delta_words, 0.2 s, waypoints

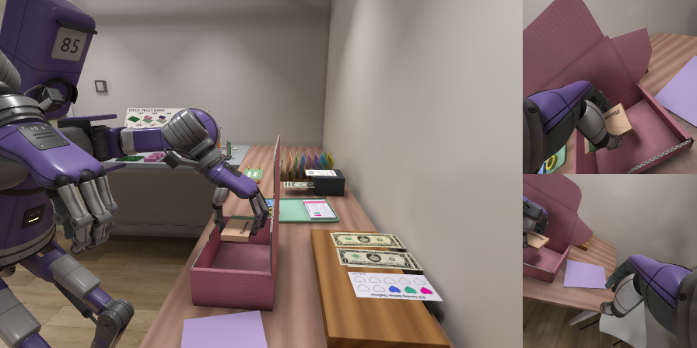R -223 170 317, 0 100 0, 94 0 -35, 30, tips 15 25 124, 21 69 125, 4 69 125, -12 70 122. L -46 273 525, 0 100 0, -99 0 10, 52, tips 15 -11 124, 21 -77 125, 4 -78 125, -13 -79 122. Base. Camera 1170, 0 29 96, 100 0 0

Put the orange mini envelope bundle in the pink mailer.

R right 0 open 1t500500500i500500500m500500500r500500500 L right 3 down 18 near 1 close 15t500483498i500511498m500504499r500502499 B500500500
